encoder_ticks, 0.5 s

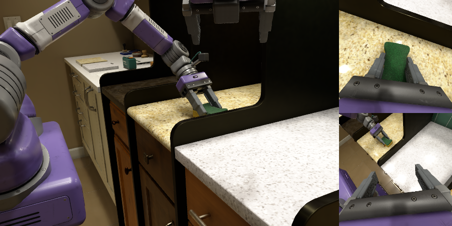R joints 14 -4 -12 109 33 63 83, 403 -267 278, 44 61 -66, 80 -60 -1, 94. L joints 4 52 -7 81 44 52 61, 571 83 27, 13 -72 -68, -98 -17 -1, 50. Torso joints 247. Camera 104 -705 318, 37 88 -31, 91 -41 -6
2212,2001,1910,3292,2428,2766,2991,94,2093,2641,1963,2971,2548,2639,2737,50,247

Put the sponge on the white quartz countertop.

2211,2001,1911,3291,2427,2766,2992,94,2142,2559,1969,3118,2558,2608,2656,48,247
